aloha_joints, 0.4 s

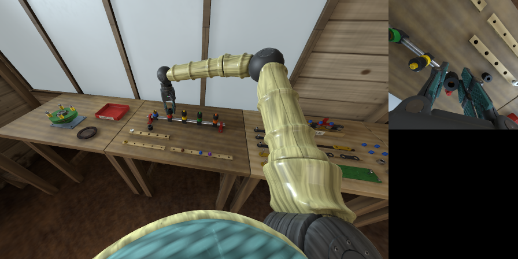R joints 109 32 62 83 109 75 -128, 864 -165 150, 0 0 -100, 13 99 0, 32. Torso joints 663. Head -22 43. Camera 126 -33 666, 67 -28 -69, -38 -93 0
[1.908, 0.557, 1.074, 1.457, 1.900, 1.303, -2.232, 0.29, 0.663, -0.389, 0.755]

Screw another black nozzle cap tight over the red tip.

[1.895, 0.517, 1.108, 1.333, 1.922, 1.354, -2.435, 0.24, 0.663, -0.389, 0.755]
